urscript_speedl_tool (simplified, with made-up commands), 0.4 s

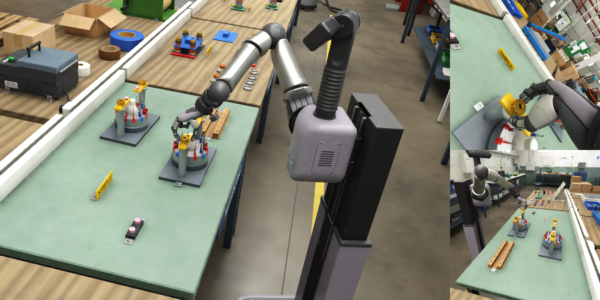R -41 827 1452, 1 100 0, -100 1 8, 35, tips 12 15 104, 20 63 105, 6 63 106, -8 34 55. Base. Camera 1000, 6 51 86, 99 -11 0

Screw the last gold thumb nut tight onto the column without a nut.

speedl(in_tool([0.000, 0.000, 0.001, 0.00, -0.02, -1.57]), a=5)
rq_move(144)
set_thumb([0.000, 0.000, 0.000])
set_index([0.000, 0.000, 0.000])
set_middle([0.000, 0.000, 0.000])
set_ring([0.000, 0.000, 0.000])
set_base([0.000, 0.000, 0.000])
